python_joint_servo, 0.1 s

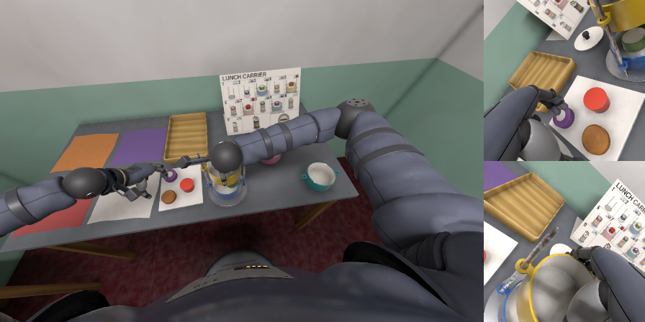R joints 81 19 -98 119 39 -92 102, 451 9 174, 2 1 -100, 100 1 2, 96, tips 16 -21 118, 22 114 120, 4 112 123, -12 108 121, -28 105 102. L joints 65 77 -90 128 48 -42 37, 433 254 133, 0 0 -100, -88 47 0, 72, tips 15 -4 125, 23 -90 125, 6 -91 125, -10 -40 66, -21 -39 60. Torso joints 736. Base. Head -9 54. Camera 122 -11 657, 58 -9 -81, -15 -99 0
right.servo_j([1.407, 0.336, -1.715, 2.076, 0.687, -1.602, 1.783])
right.gripper.move(0.096)
right.move_thumb(0.016, -0.021, 0.118)
right.move_index(0.022, 0.114, 0.120)
right.move_middle(0.004, 0.112, 0.123)
right.move_ring(-0.012, 0.108, 0.121)
right.move_little(-0.028, 0.105, 0.102)
left.servo_j([1.135, 1.349, -1.568, 2.226, 0.842, -0.735, 0.643])
left.gripper.move(0.072)
left.move_thumb(0.015, -0.004, 0.125)
left.move_index(0.023, -0.090, 0.125)
left.move_middle(0.006, -0.091, 0.125)
left.move_ring(-0.010, -0.040, 0.066)
left.move_little(-0.021, -0.039, 0.060)
torso.move(0.736)
base.move(0.000, 0.000, 0.000)
head.move(-0.150, 0.950)

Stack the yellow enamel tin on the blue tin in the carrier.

right.servo_j([1.370, 0.328, -1.775, 2.047, 0.624, -1.560, 1.812])
right.move_thumb(0.012, -0.012, 0.121)
right.move_index(0.020, 0.100, 0.125)
right.move_middle(0.005, 0.103, 0.124)
right.move_ring(-0.012, 0.101, 0.123)
left.gripper.move(0.071)
head.move(-0.150, 0.947)
